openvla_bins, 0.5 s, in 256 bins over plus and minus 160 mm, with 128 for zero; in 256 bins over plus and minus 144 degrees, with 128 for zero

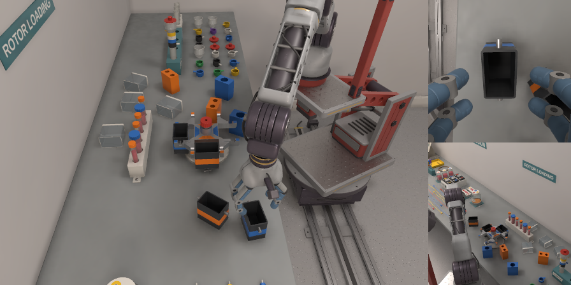R 105 146 824, 0 73 68, -97 15 -17, 61, tips 19 -38 146, 18 39 146, -18 40 147, -18 -39 146. Base. Camera 785, 0 -73 -68

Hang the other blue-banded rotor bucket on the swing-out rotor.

128 152 150 128 129 128 105 128 131 128 128 124 128 128 124 128 128 132 128 128 128 128
